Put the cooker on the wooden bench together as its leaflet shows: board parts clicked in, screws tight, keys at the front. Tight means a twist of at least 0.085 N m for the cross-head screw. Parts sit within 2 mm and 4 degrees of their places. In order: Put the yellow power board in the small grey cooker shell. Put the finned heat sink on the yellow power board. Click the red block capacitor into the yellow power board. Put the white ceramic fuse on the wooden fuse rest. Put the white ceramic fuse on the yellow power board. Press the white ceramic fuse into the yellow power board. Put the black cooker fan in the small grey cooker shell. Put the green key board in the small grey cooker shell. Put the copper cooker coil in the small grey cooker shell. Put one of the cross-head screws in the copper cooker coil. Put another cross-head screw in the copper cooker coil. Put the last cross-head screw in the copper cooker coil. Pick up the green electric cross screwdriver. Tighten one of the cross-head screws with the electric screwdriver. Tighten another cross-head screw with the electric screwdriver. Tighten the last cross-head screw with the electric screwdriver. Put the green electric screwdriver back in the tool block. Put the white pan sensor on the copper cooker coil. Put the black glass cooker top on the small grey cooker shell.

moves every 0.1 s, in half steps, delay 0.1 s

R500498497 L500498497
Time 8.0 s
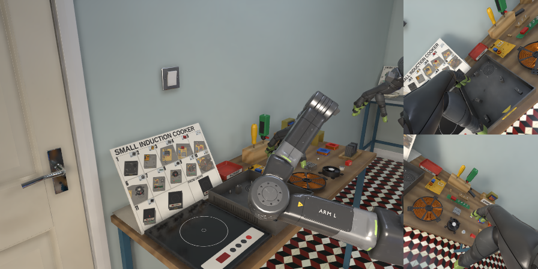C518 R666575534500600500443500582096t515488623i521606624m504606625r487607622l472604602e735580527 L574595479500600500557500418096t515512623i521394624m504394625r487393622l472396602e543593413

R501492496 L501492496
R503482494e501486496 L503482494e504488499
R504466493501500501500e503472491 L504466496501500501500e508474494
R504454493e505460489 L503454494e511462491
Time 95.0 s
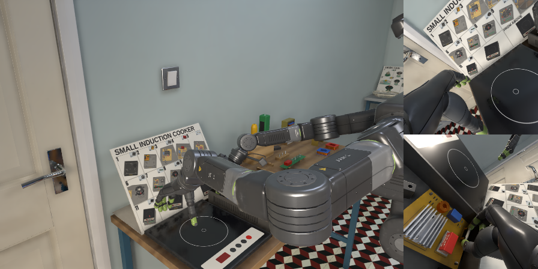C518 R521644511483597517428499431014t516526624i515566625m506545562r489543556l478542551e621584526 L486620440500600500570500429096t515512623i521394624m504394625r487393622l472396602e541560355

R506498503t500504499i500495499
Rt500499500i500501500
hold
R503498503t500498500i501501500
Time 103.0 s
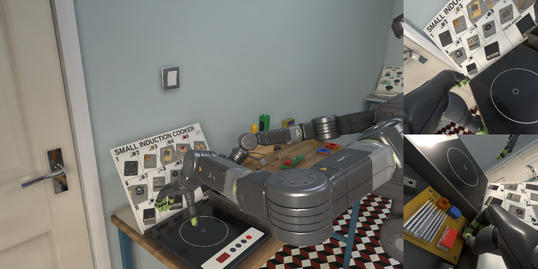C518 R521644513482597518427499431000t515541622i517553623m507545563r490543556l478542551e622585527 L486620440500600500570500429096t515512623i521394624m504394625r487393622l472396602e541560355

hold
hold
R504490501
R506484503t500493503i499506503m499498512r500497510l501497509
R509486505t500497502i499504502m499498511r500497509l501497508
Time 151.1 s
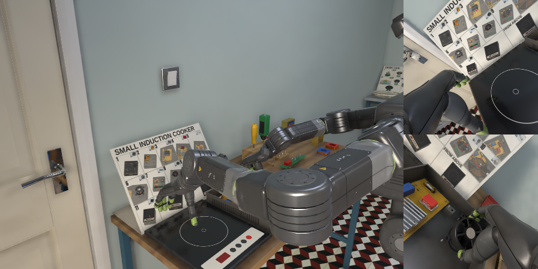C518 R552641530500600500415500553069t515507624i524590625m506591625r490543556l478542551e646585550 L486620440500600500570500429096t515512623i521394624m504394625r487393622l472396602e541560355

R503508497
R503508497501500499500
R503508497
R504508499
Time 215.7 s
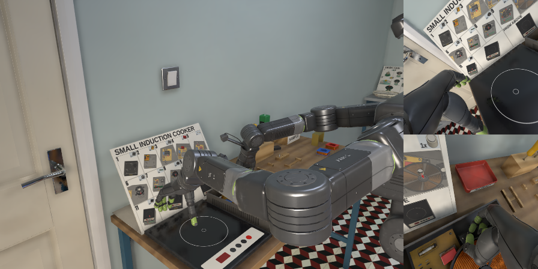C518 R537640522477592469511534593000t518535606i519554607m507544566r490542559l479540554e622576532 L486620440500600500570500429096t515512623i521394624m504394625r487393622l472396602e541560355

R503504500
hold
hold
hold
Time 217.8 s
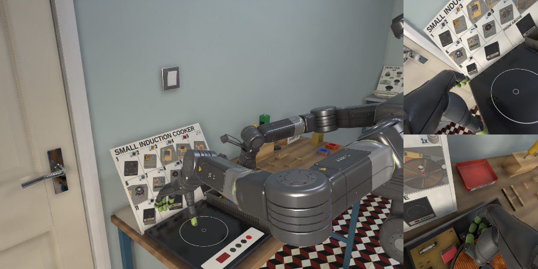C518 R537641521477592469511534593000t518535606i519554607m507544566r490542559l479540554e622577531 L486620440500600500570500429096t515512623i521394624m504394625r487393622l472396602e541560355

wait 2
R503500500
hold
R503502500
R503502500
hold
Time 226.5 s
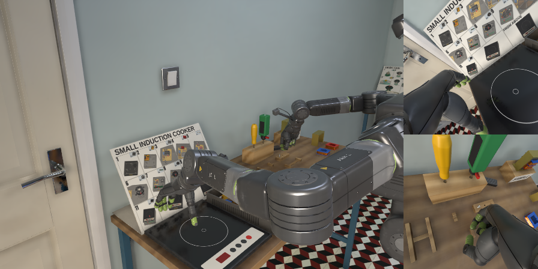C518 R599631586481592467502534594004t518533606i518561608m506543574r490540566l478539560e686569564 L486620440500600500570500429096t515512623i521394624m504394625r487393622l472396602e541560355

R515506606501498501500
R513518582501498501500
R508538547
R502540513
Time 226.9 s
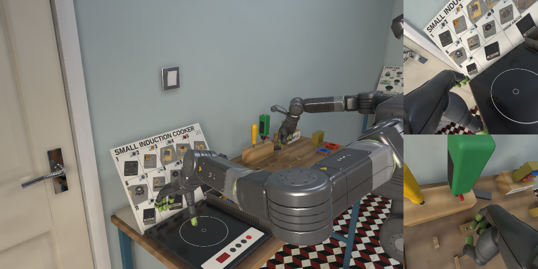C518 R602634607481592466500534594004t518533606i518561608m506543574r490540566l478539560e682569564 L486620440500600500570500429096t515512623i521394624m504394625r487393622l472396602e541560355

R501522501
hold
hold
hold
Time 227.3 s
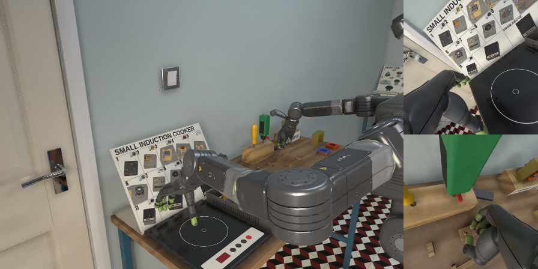C518 R602639608481592467500534594004t518533606i518561608m506543574r490540566l478539560e680572564 L486620440500600500570500429096t515512623i521394624m504394625r487393622l472396602e541560355

R501510499
R503522497
R503532497
R501530499500498500500
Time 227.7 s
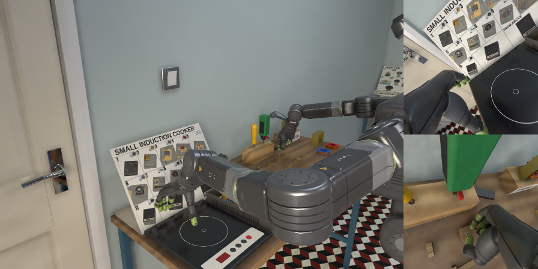C518 R602643608481592467500534594004t518533606i518561608m506543574r490540566l478539560e680573563 L486620440500600500570500429096t515512623i521394624m504394625r487393622l472396602e541560355

R501528499
R503522500
R503512500
hold
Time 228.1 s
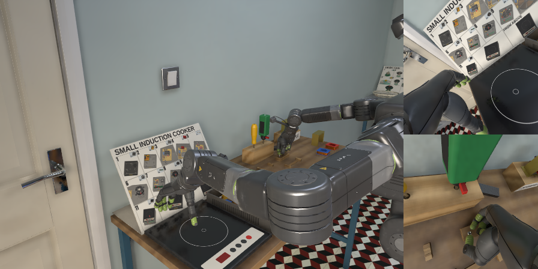C518 R602648608482592467499534594004t518533606i518561608m506543574r490540566l478539560e679576563 L486620440500600500570500429096t515512623i521394624m504394625r487393622l472396602e541560355

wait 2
Rt500505500i501495500
hold
R500498500i500495500
Ri500495500
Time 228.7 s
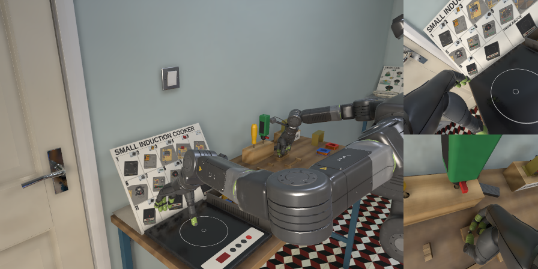C518 R602648608482592467499534594000t518536606i519558608m506543574r490540566l478539560e679576563 L486620440500600500570500429096t515512623i521394624m504394625r487393622l472396602e541560355

Rt500498499i500499499
R503498500t500500498i500498498m500500497r500500497l501500498
hold
Rt500502499i500497499m500500497l501500497
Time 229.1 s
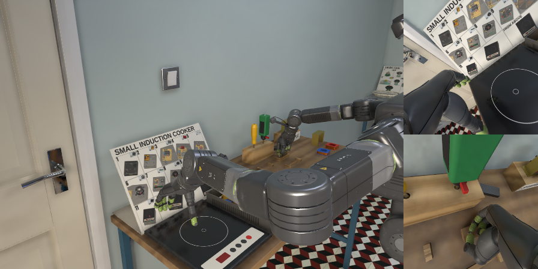C518 R602648608482593467499534594000t517536606i519555607m506543573r490540565l478539559e678576563 L486620440500600500570500429096t515512623i521394624m504394625r487393622l472396602e541560355

Rm500500497r500500497
Rm500500497l500500498
Rt500503499m500500497r499500497l500500498
R501492499m500500497r499501498l500500498
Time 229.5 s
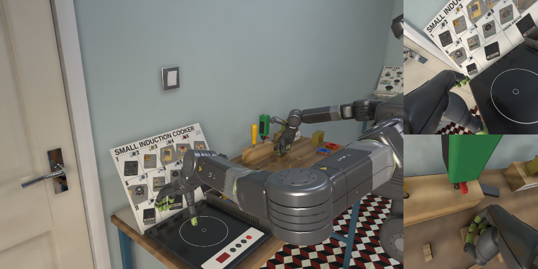C518 R602648608482593467499534594000t517536606i519554607m507544569r491540562l479540556e679576563 L486620440500600500570500429096t515512623i521394624m504394625r487393622l472396602e541560355

R501480499l500501498
R501470499r500501499e504480504
R503466500
R503472500
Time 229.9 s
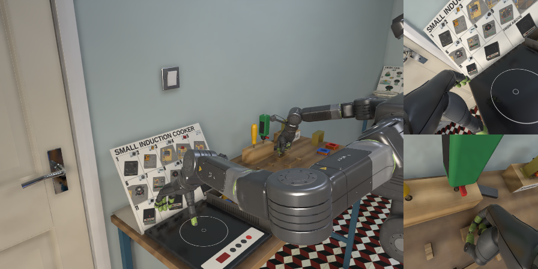C518 R602645608482593467499534594000t517536606i519555607m507544566r490541560l478540554e679574563 L486620440500600500570500429096t515512623i521394624m504394625r487393622l472396602e541560355

R503484500
hold
hold
hold
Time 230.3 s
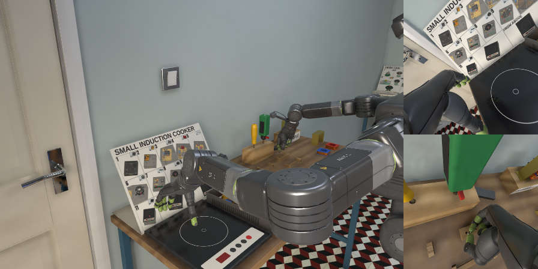C518 R602641608482593467499534594000t517536606i519555607m507544566r490541559l479541554e680572564 L486620440500600500570500429096t515512623i521394624m504394625r487393622l472396602e541560355

R501476499
R501456493
R492452465500496500500
R482466432500492500500
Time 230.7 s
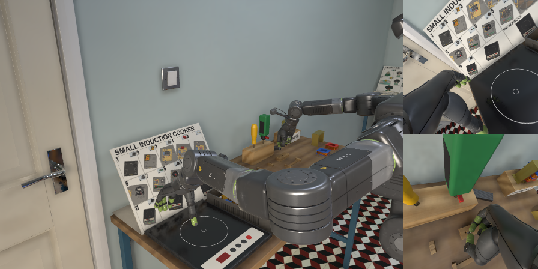C518 R601635606482593467498534594000t517536606i519555607m507544566r490541559l479541554e682570564 L486620440500600500570500429096t515512623i521394624m504394625r487393622l472396602e541560355

R473478410500490500500
R471490403499490499500e501494501
R471498400499488499500e497498500
R470500402500488500500e492498500
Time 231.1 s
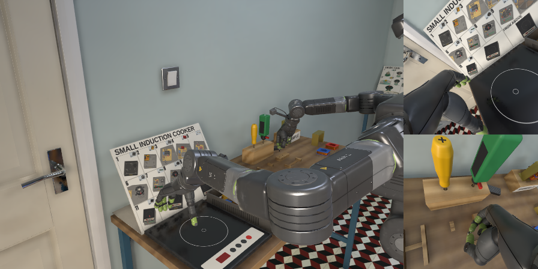C518 R596632589485593466493534594000t517536606i519555607m507544566r490541559l479541554e683569564 L486620440500600500570500429096t515512623i521394624m504394625r487393622l472396602e541560355

R470498402499488501500
R470498399497488500500
R471498400497488500500
R470500399500488500500
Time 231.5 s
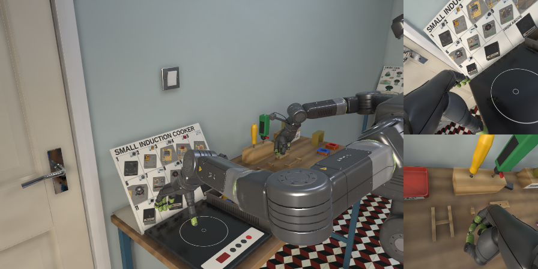C518 R590632568487592464485534593000t517536606i519555607m507544566r490541559l479541554e680569564 L486620440500600500570500429096t515512623i521394624m504394625r487393622l472396602e541560355

R471500400500488500500e462502496
R473500399500488500500
R471498403500490500500
R471498400497490500500
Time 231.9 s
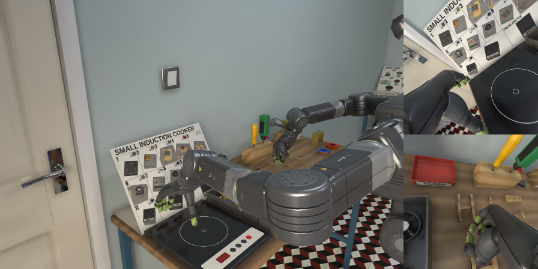C518 R584633547490593464477533591000t517536606i519555607m507544566r490541559l479541554e672570563 L486620440500600500570500429096t515512623i521394624m504394625r487393622l472396602e541560355

R470498402497488500500
R470498402499488501500e439504483
R471498403500488500500
R476498410500490500500
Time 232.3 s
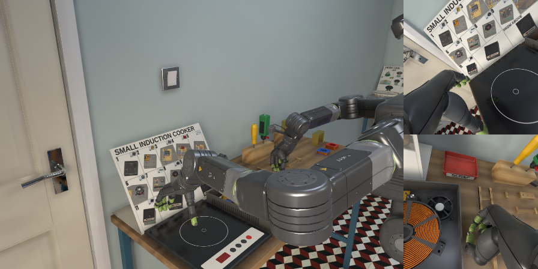C518 R578633527493592462470534589000t517536606i519555607m507544566r490541559l479541554e661572560 L486620440500600500570500429096t515512623i521394624m504394625r487393622l472396602e541560355

R479498421500490500500
R485498441
R492498468500496500500
hold
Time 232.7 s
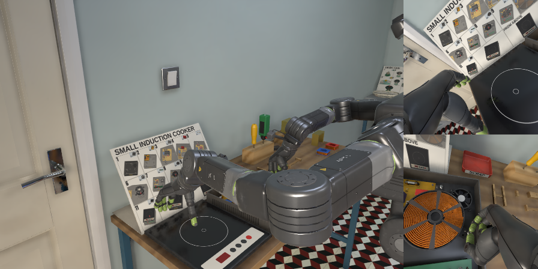C518 R574633512495593462465534587000t517536606i519555607m507544566r490541559l479541554e650574556 L486620440500600500570500429096t515512623i521394624m504394625r487393622l472396602e541560355

hold
hold
R503508500499500501500
R504518499
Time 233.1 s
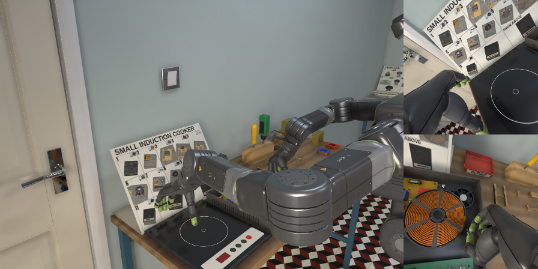C518 R574633512496592462465534587000t517536606i519555607m507544566r490541559l479541554e649574555 L486620440500600500570500429096t515512623i521394624m504394625r487393622l472396602e541560355

R504524499
R503522500
R503520500
R503516500
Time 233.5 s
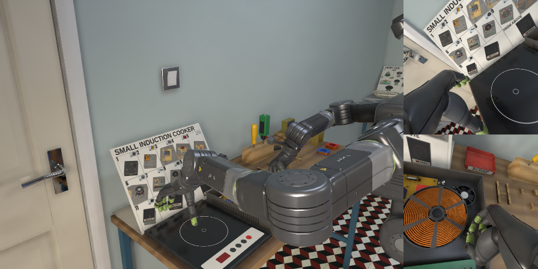C518 R574638511495592462465534587000t517536606i519555607m507544566r490541559l479541554e650577555 L486620440500600500570500429096t515512623i521394624m504394625r487393622l472396602e541560355

R503510500
R503506500e496498499
R503504500e496496499
R500502500
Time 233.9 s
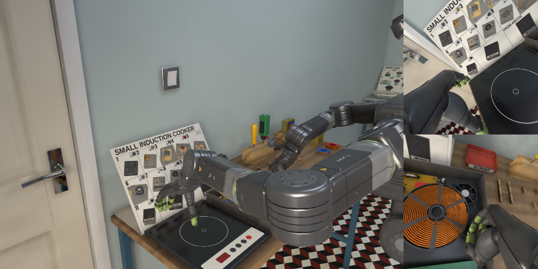C518 R574640511495592462465534587000t517536606i519555607m507544566r490541559l479541554e650578554 L486620440500600500570500429096t515512623i521394624m504394625r487393622l472396602e541560355

R500502500
R503500500
hold
hold
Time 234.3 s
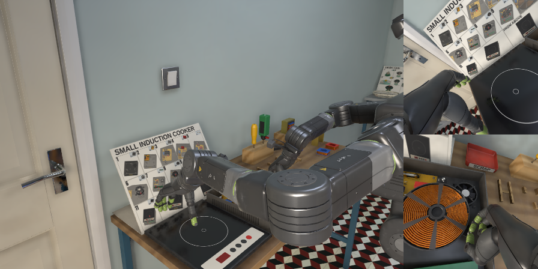C518 R574641511495592462464534587000t517536606i519555607m507544566r490541559l479541554e650578554 L486620440500600500570500429096t515512623i521394624m504394625r487393622l472396602e541560355

hold
R501500501
R501502501
R503502500
R503502500
hold
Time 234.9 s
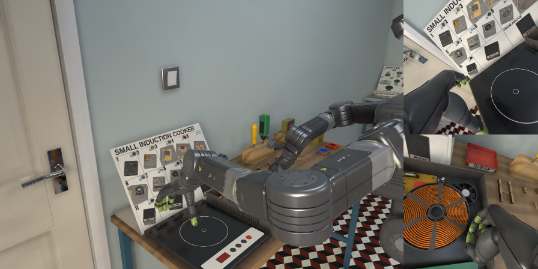C518 R574641511495592462464534587000t517536606i519555607m507544566r490541559l479541554e650578554 L486620440500600500570500429096t515512623i521394624m504394625r487393622l472396602e541560355

hold
hold
hold
hold
R503496500
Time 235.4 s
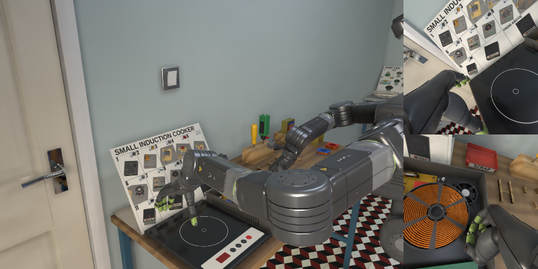C518 R574641511495592462464534587000t517536606i519555607m507544566r490541559l479541554e650578554 L486620440500600500570500429096t515512623i521394624m504394625r487393622l472396602e541560355

R503492500
hold
R501494501
hold
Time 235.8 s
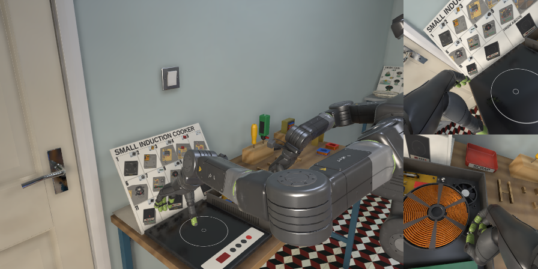C518 R574640511495592462465534587000t517536606i519555607m507544566r490541559l479541554e650578554 L486620440500600500570500429096t515512623i521394624m504394625r487393622l472396602e541560355

hold
hold
R501500501
R501502501
R501504501
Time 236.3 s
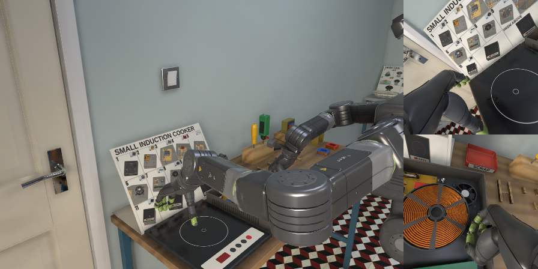C518 R574640512495592462465534587000t517536606i519555607m507544566r490541559l479541554e650578554 L486620440500600500570500429096t515512623i521394624m504394625r487393622l472396602e541560355

R501506501
hold
R503506500
hold
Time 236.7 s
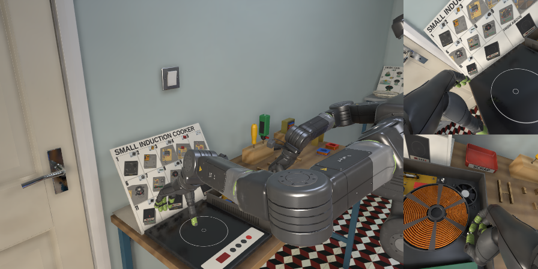C518 R574640512495592462464534587000t517536605i519554607m507544566r490541559l479541554e650578554 L486620440500600500570500429096t515512623i521394624m504394625r487393622l472396602e541560355

hold
hold
hold
R501498499
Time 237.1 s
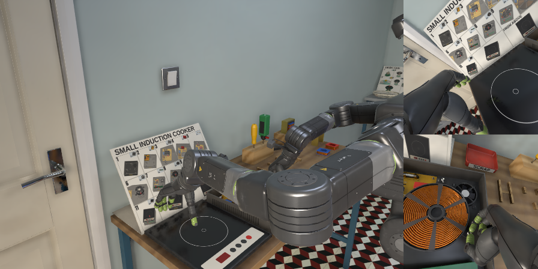C518 R574641512495592462464534587000t517535606i519554606m507544566r490541559l479541554e650578554 L486620440500600500570500429096t515512623i521394624m504394625r487393622l472396602e541560355

R501494499
hold
Rt501504499i500498500
hold
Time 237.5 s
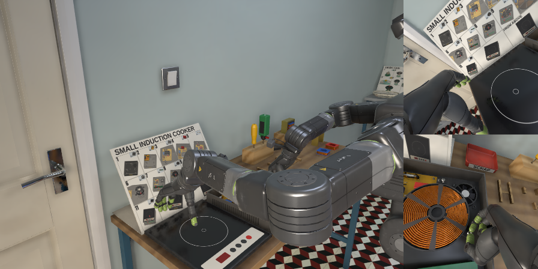C518 R574640512495592462465534587000t517536606i519554607m507544566r490541559l479541554e650578554 L486620440500600500570500429096t515512623i521394624m504394625r487393622l472396602e541560355

hold
R503498500
R503498497
R503502497
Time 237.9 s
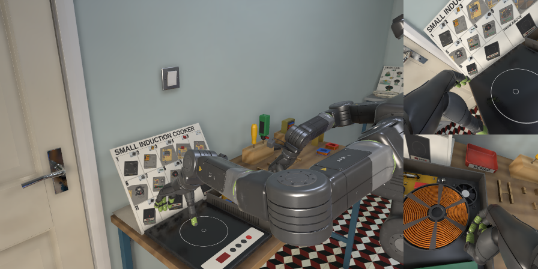C518 R574640511495592462464534587000t518537606i519554608m507544566r490541559l479541554e650578554 L486620440500600500570500429096t515512623i521394624m504394625r487393622l472396602e541560355

R501504499
R503506500m500500501
R503506500r500500501l500500501
R503506500
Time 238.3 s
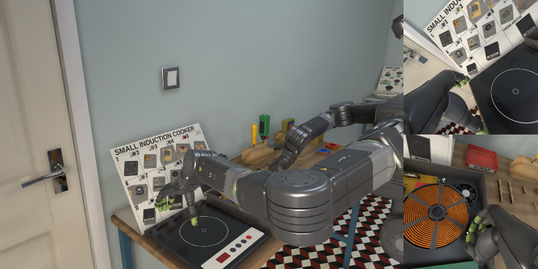C518 R574640511495592462464534587000t518537606i519554608m507543567r490541559l478541554e650578554 L486620440500600500570500429096t515512623i521394624m504394625r487393622l472396602e541560355

hold
hold
R503506500r500501499l501500499
Rm500501500
Rm500501499
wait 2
R503502500
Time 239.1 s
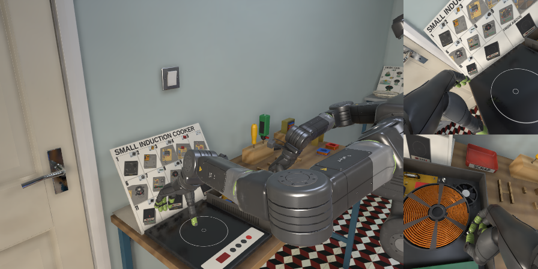C518 R574640511495592462464534587000t518537606i519554607m507544566r490542559l479541554e650578554 L486620440500600500570500429096t515512623i521394624m504394625r487393622l472396602e541560355

R503496500
hold
hold
hold
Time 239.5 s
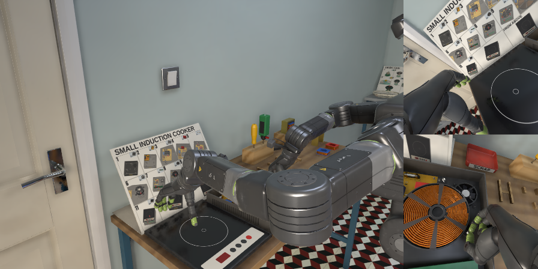C518 R574640511495592462464534587000t518537606i519554608m507544566r490542559l479541554e650578554 L486620440500600500570500429096t515512623i521394624m504394625r487393622l472396602e541560355

R504498501t500502499m500500501
Rr500500501l500500501
R504502501
R503504503m500499501
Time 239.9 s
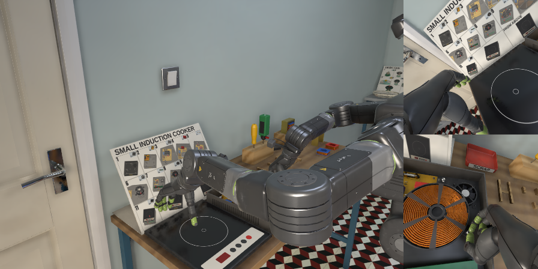C518 R574640511495592462464534587000t518537606i519554608m507544567r490542560l479541554e650578554 L486620440500600500570500429096t515512623i521394624m504394625r487393622l472396602e541560355

R503506503
R503506500
hold
hold
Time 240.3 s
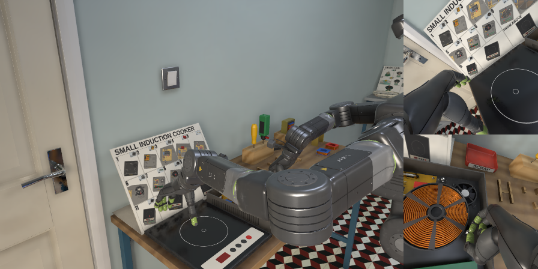C518 R574641512495592462464534587000t518537605i519553607m507543568r490542560l478541555e650578554 L486620440500600500570500429096t515512623i521394624m504394625r487393622l472396602e541560355

Ri500498500
Rt500503499
Rm500501499r500500499l500500499
hold
